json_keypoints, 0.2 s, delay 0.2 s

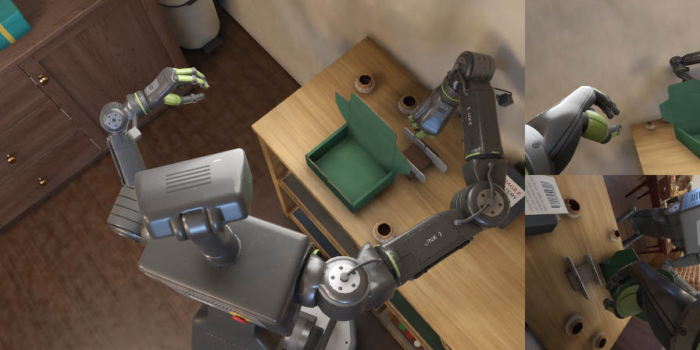R 531 -261 173, 32 32 -89, -95 16 -28, 16, tips 15 31 124, 24 62 125, 6 62 125, -10 40 66, -22 39 60. L 410 274 249, 45 -69 -56, -65 18 -74, 16, tips 15 -31 124, 24 -62 125, 6 -62 125, -10 -40 66, -21 -39 60. Base. Camera -139 -292 1450, 30 26 -92, 37 -92 -14
{"right": {"points": [493.0, -298.7, 280.0, 548.2, -263.5, 177.8, 514.0, -257.7, 167.7], "thumb": [15.2, 31.2, 124.4], "index": [23.6, 62.1, 125.5], "middle": [6.2, 62.4, 125.3], "ring": [-10.0, 40.4, 66.3], "little": [-21.6, 39.0, 59.8]}, "left": {"points": [356.9, 357.8, 316.7, 398.7, 277.8, 235.6, 422.1, 271.2, 262.2], "thumb": [15.1, -31.2, 124.4], "index": [23.6, -62.1, 125.5], "middle": [6.3, -62.3, 125.3], "ring": [-9.7, -40.2, 66.4], "little": [-21.3, -39.0, 59.8]}, "base": [0.0, 0.0, 0.000]}

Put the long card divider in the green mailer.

{"right": {"points": [500.6, -290.0, 232.8, 534.3, -297.0, 116.4, 501.8, -280.9, 111.8], "thumb": [15.2, 31.0, 124.4], "index": [23.9, 62.4, 125.6], "middle": [6.5, 62.7, 125.5], "ring": [-10.1, 40.4, 65.9], "little": [-21.2, 39.3, 60.0]}, "left": {"points": [389.7, 308.4, 310.8, 427.3, 242.6, 216.0, 446.9, 226.3, 242.1], "thumb": [15.2, -31.0, 124.4], "index": [23.9, -62.4, 125.6], "middle": [6.0, -62.6, 125.5], "ring": [-9.7, -40.3, 66.0], "little": [-21.0, -39.3, 60.0]}, "base": [0.0, 0.1, 0.000]}
